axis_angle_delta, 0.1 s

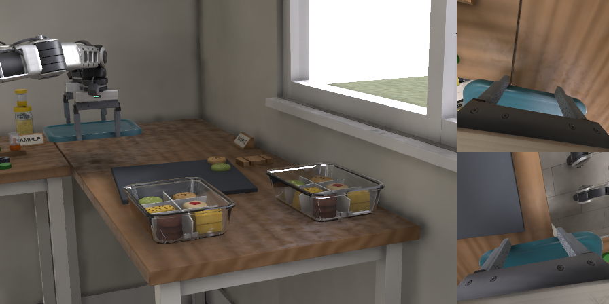R 519 75 892, 0 -1 -100, -99 14 0, 93. L 550 287 892, 0 1 -100, 99 -14 0, 93. Base. Camera -47 -1752 1268, 45 86 -22, 88 -47 -3

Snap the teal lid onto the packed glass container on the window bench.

right position: -0.1 0.4 0.2; rotation: 0.87 -0.23 -0.43 0.9; gripper: 9.3
left position: -0.1 -0.5 0.1; rotation: -0.93 0.08 -0.37 0.7; gripper: 9.3
base: -0.4 0.0 -0.1
